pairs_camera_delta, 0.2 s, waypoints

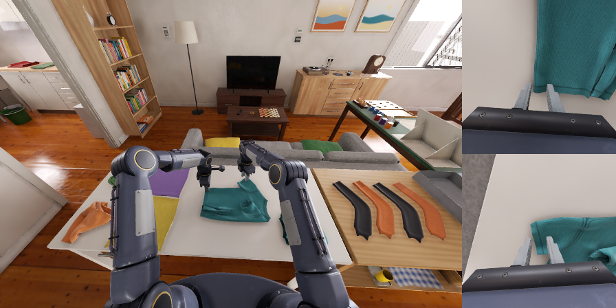R 82 133 903, 0 75 66, 50 58 -65, 28. L -131 185 863, 0 75 66, 0 66 -75, 28. Base. Camera 1595, 0 -75 -66

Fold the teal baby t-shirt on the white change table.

R: position x=+0 y=+3 z=+2 rotation rx=+0.0 ry=+0.1 rz=+0.1 | L: position x=+0 y=+1 z=+1 rotation rx=+0.2 ry=+0.0 rz=+0.0 | base forward=+1 left=+1 turn_left=+0.0
